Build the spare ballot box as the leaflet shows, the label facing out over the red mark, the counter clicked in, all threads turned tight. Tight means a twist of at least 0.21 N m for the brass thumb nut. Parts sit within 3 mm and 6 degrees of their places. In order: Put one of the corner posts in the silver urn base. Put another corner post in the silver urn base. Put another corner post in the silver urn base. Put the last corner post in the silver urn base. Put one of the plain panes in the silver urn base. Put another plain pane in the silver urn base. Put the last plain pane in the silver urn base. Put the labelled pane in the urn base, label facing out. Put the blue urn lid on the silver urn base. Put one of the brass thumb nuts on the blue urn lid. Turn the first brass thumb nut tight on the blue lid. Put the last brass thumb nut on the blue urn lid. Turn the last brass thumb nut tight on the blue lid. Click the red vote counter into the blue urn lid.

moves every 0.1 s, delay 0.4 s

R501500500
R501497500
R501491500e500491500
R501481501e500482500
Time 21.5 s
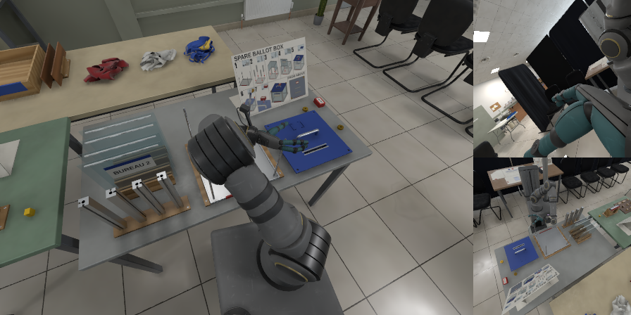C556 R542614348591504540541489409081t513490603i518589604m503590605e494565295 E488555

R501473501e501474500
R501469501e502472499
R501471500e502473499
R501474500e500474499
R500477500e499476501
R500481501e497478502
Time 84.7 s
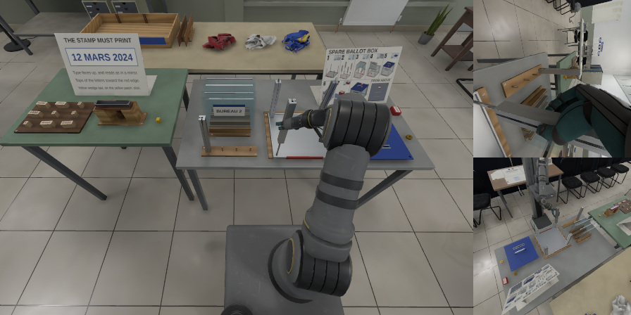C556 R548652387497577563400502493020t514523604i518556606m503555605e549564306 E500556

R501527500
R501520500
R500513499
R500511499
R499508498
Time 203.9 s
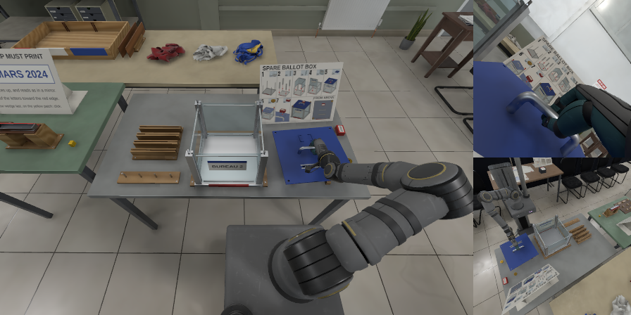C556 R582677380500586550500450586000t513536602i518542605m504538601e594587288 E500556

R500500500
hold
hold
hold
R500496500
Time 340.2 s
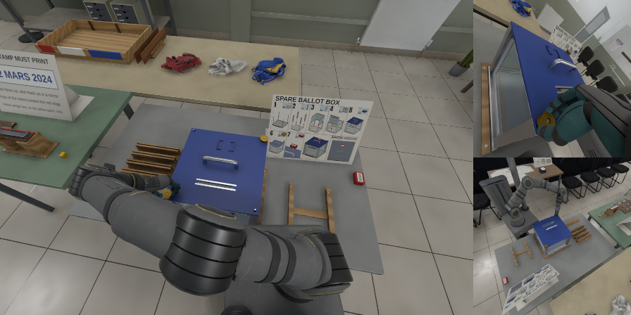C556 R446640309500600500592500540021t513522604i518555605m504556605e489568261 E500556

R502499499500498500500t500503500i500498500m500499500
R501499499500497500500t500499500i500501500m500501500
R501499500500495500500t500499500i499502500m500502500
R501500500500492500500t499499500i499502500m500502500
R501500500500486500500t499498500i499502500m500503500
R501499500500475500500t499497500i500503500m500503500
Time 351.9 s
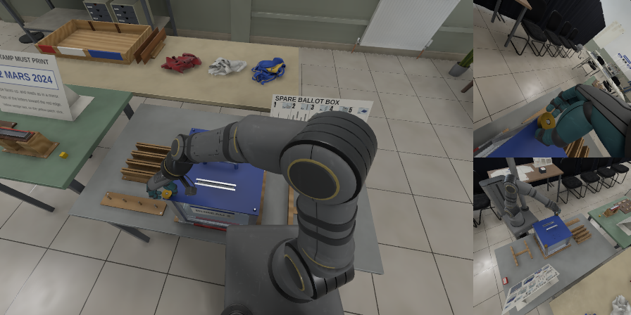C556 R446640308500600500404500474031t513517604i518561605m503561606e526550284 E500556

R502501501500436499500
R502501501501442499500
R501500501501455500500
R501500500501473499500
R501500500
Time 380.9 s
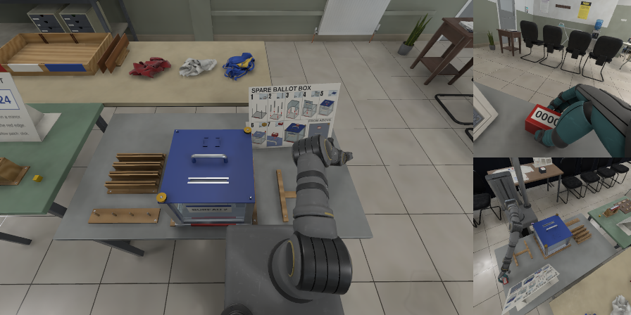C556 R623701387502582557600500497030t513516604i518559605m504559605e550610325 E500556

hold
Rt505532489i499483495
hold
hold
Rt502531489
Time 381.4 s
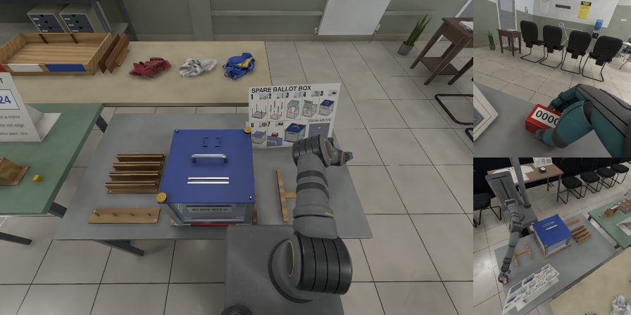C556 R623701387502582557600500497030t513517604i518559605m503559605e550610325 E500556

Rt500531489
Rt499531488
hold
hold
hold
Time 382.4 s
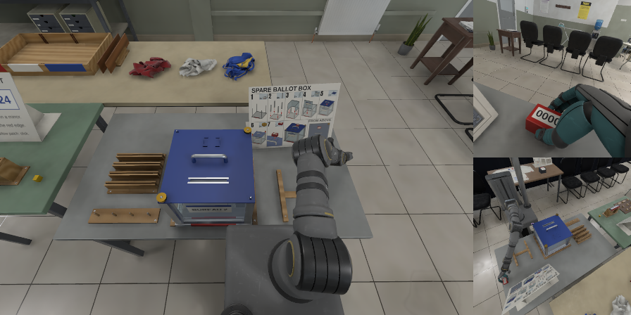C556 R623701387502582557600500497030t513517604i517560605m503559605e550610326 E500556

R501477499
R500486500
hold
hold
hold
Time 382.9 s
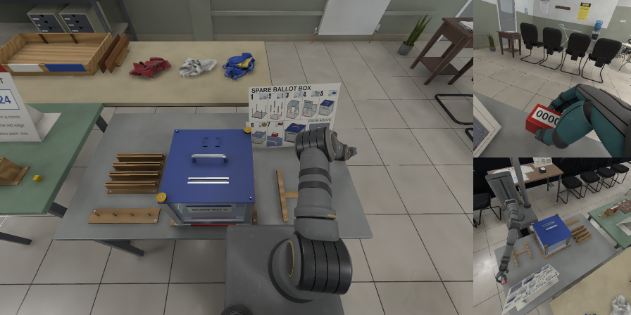C556 R623690387502582557600500497030t512517604i517560605m503560605e549601325 E500556

R500489500
R500476500
R500460500
R500450500
R500443500
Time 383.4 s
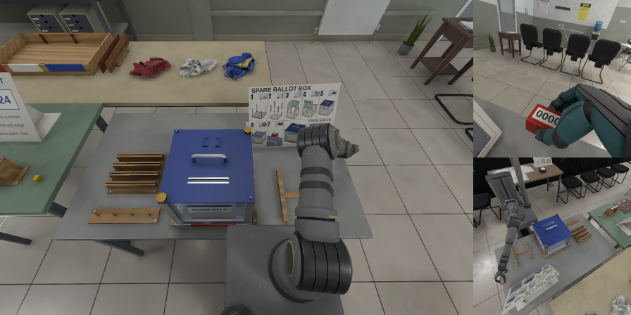C556 R623687387502582557600500497030t512517604i517560605m503560605e549598324 E500556

R500439500
R500438500
R500438500
R501438501
R499439501e499468476
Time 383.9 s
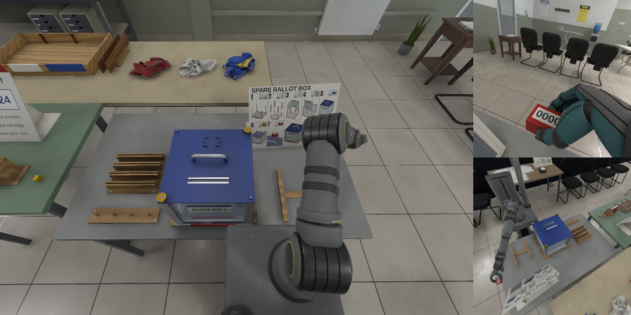C556 R623668387502582557600500497030t512517604i517560605m503560605e548585321 E500556

R489441504500497503500e501469473
R475446508499493505500e502469470
R455457514499486508500e502472470
R440468518499481509500e502476471
R429481520499478510500
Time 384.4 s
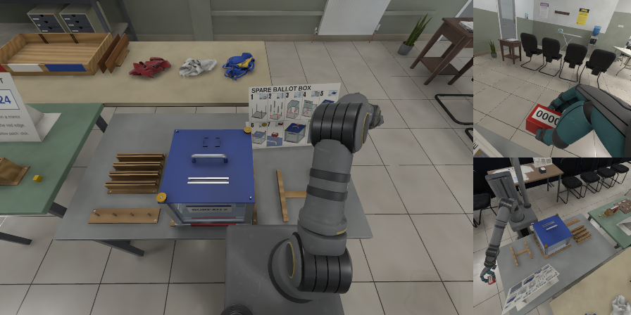C556 R623641387502582557600500497030t512517604i517560605m503560605e546569311 E500556

R424491519499477509500
R422498516500476508500
R421501512500476508500
R421501508500476506500
R421500505500477505500
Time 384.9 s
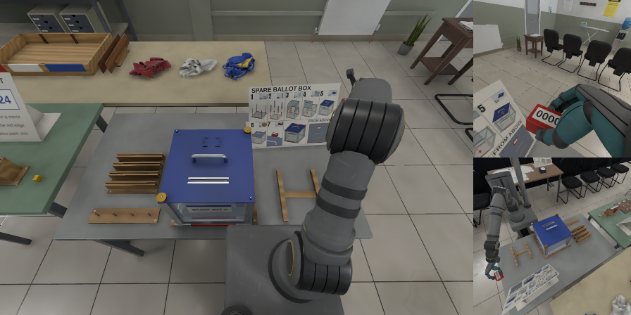C556 R600625393479582554597512520030t512517604i517560605m503560605e547558299 E500556

R421501500500477503500
R421501496500477503500
R423500492500477502500
R426500489500478501500
R430500487501479500500
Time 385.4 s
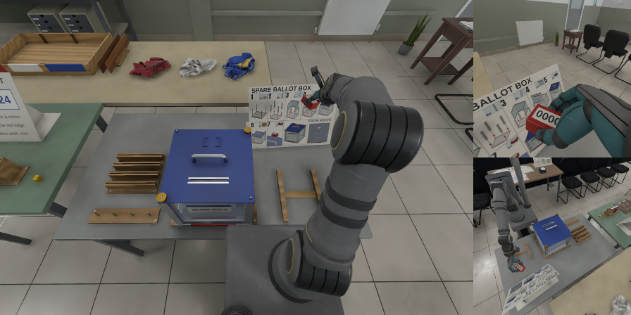C556 R565625397455579542583519552030t512517604i517560605m503560605e546554293 E500556

R434500484501480499500
R439500482502480499500
R442499481502481499500
R442500478503480499500
R439500476505479499500
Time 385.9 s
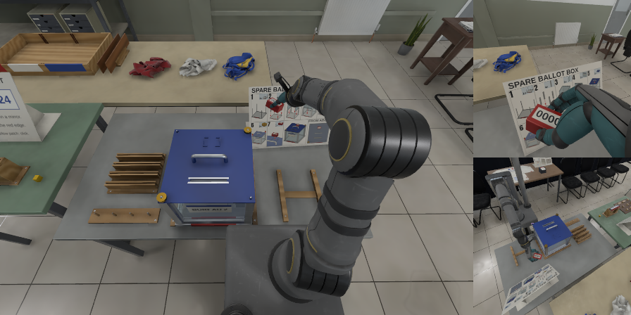C556 R531625392444579525561520576030t512517604i517560605m503560605e543551288 E500556

R440499473506479500500
R443498471506480500500
R448498470506481499500
R451498469507482497500
R459499471506484497500
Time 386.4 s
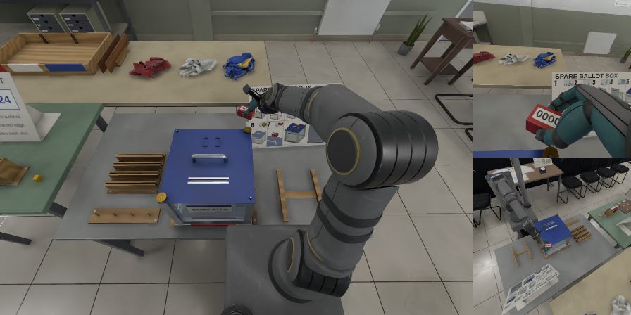C556 R505625382440579511536514592030t512517604i517560605m503560605e541549284 E500556

R466500474505486497500
R476500480504489498500
R482501485504492498500
R488510490503494499500
R492521493502496499500
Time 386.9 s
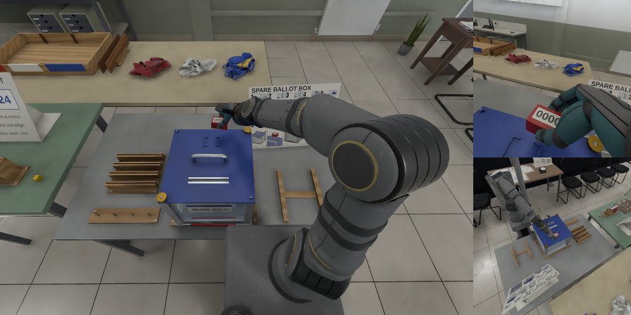C556 R483625368441581503510504599030t512517604i517560605m503560605e541548280 E500556

R497528497502497499500
R499526500
R501517501
R500508500501500500500
R501502500
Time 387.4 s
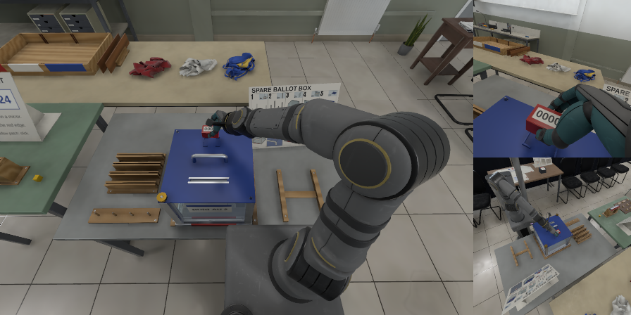C556 R476629362443582501499499600030t512517604i517560605m503560605e543548282 E500556

hold
hold
R501503501
R501507502499501500500
R501509502
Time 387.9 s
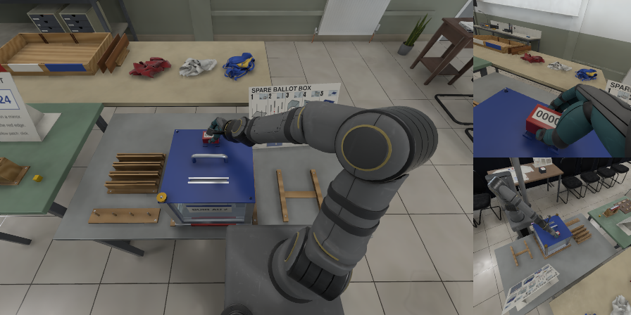C556 R476635362443582502498497600030t512517604i517560605m503560605e546551288 E500556

R501507501e498502505
R501504500e499501503
R501502501e499501502
R501502501e500502503
R500503501e501502503
R501503500e501502503
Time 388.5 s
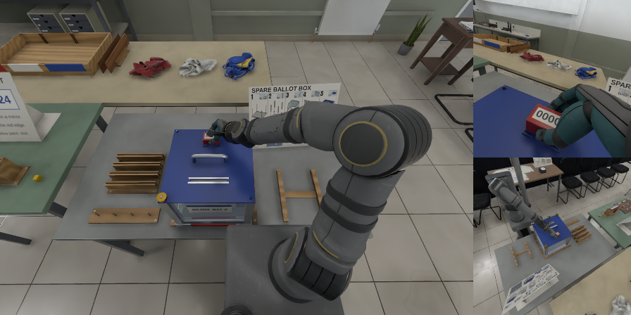C556 R476638362443582501499498600030t512517604i517560605m503560605e547552290 E500556

R501503500e501502503
Re501501502
hold
hold
R501503501
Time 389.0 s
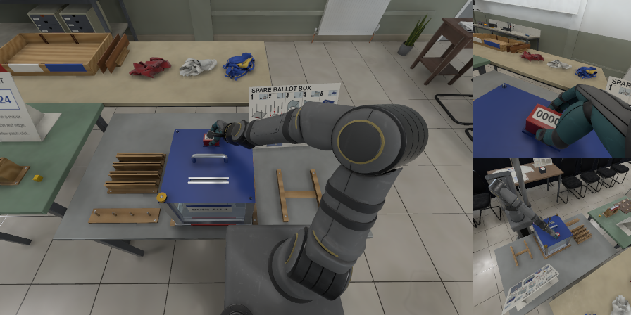C556 R476639362444583502499497600030t512517604i517560605m503560605e547553292 E500556

R501504501
R501506501
R500509501
R500510501
R500512500
hold
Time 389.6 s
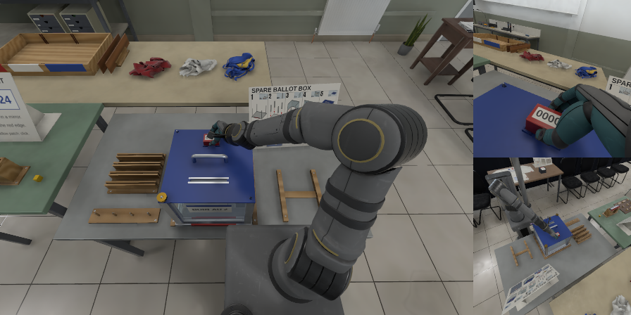C556 R476640363443582502499497600030t512517604i517560605m503560605e547553293 E500556

hold
R500510501
hold
hold
R500507501
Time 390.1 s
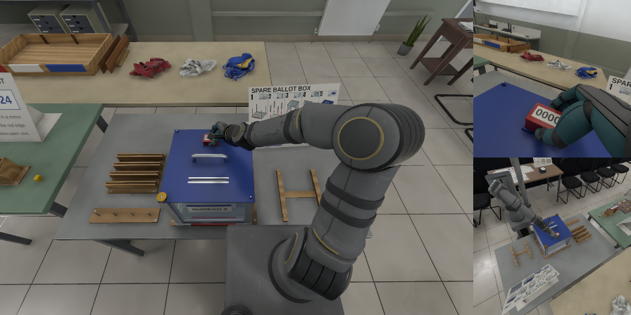C556 R476641363443582502499496600030t514517604i517559605m504559605e548554294 E500556

R500504501
R500501501
R500498500
R500497501
R500496501
R501496501
hold
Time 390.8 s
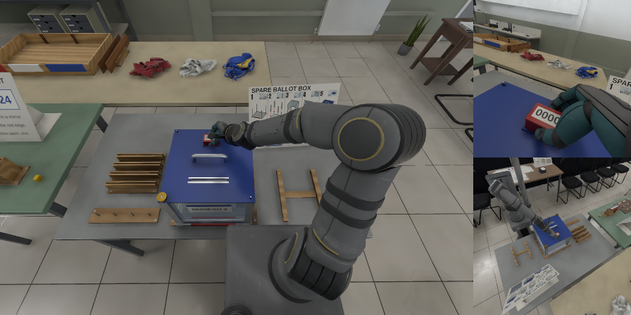C556 R476640363443582502499497600030t514517604i517559605m503559605e547554293 E500556

hold
Rt501524493i500487497m501491497
Rt500508498i500495499m500497499
Rt500499500i500501500m500501500
Rt500499500i500501500m500501500
Rt501499500i500502500m500502500
Rt501499500i500503500m500503500
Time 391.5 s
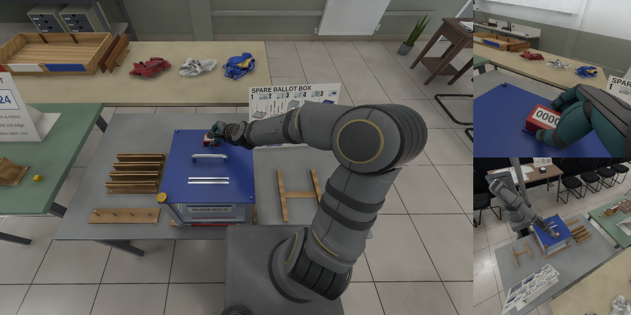C556 R476640362444583501499498600030t512517604i516560605m503560606e547553292 E500556

Rt501496500i500506500m500506500
Rt501493500i501507500m500508500
Rt500495500
Rt500498501i501503500
Rm501501500
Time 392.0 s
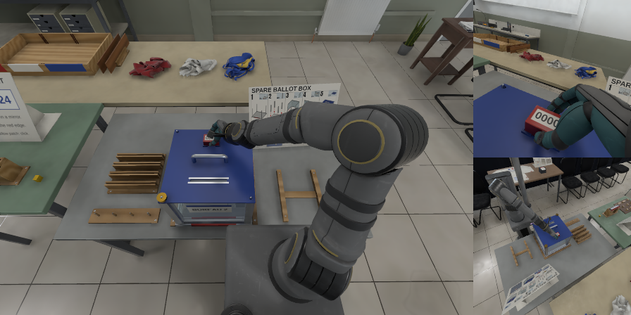C556 R476639362443582502499497600037t512513604i516563605m503563606e547553291 E500556

Rt500501500
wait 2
R506492500
R511483500
R517473500
R519468499
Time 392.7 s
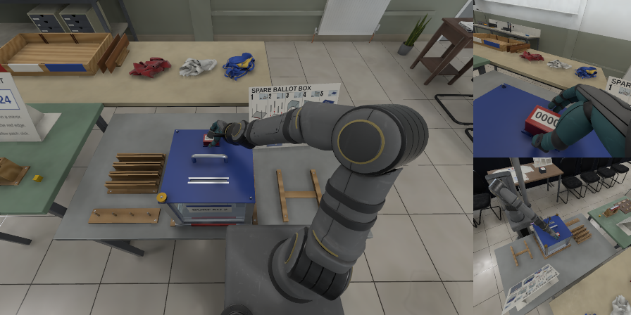C556 R476639362444583502499498600048t512509604i517569605m504570606e547553291 E500556

R519464498
R517462496500500501500
R514463493
R511468490e502494468
R509472488e506497472
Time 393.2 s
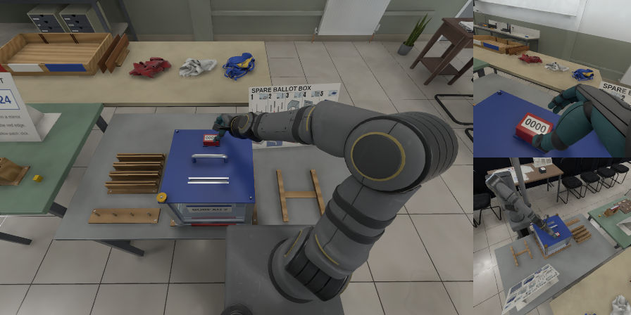C556 R482630362444583502499497600048t512509604i517569605m504570606e548550284 E500556

R508475487e510499476
R507477489500500500500e512500480
R506483492
hold
hold
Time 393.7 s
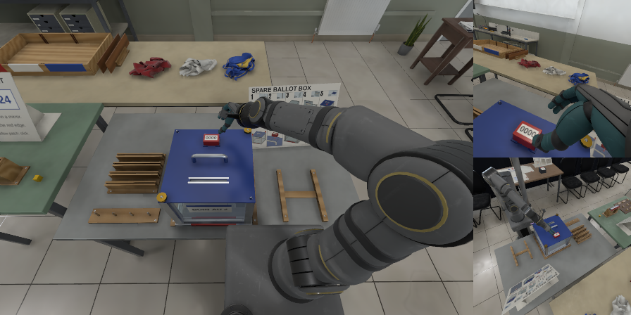C556 R487615358443582502499497600048t512509604i517569605m504570606e548546270 E500556

hold
hold
hold
hold
hold
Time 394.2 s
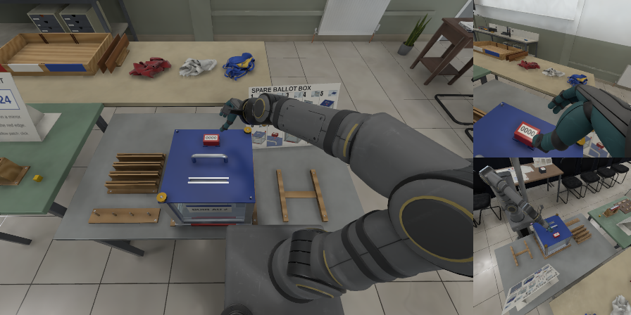C556 R488610356443582502499497600048t512509604i517569605m504570606e552546264 E500556

hold
hold
hold
hold
hold
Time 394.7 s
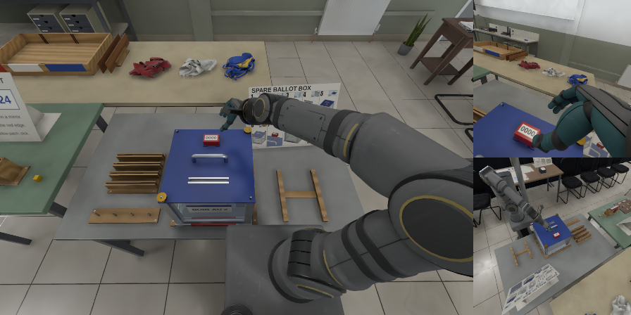C556 R488610356443582502499497600048t512509604i517569605m504570606e552546264 E500556

hold
hold
hold
hold
hold
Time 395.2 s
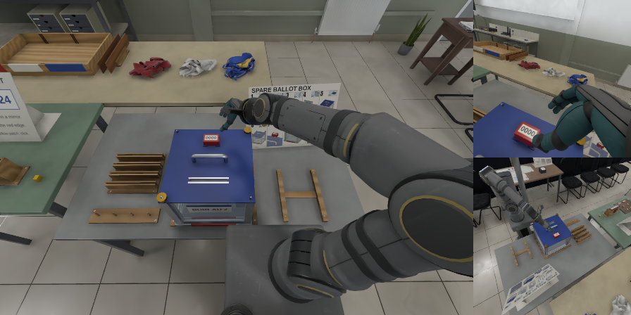C556 R488610356443582502499497600048t512509604i517569605m504570606e552546264 E500556

done
